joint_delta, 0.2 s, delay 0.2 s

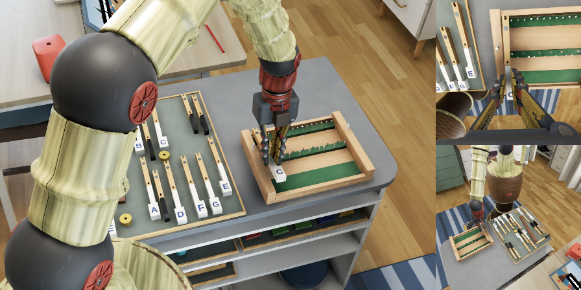R joints 31 34 32 81 -6 36 138, 526 -315 814, -10 -2 -100, 29 -96 -1, 11. Torso joints 251. Base. Camera -278 -196 1754, 66 1 -75, 2 -100 1

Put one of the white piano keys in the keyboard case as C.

R500510503495499491501489 B500500500
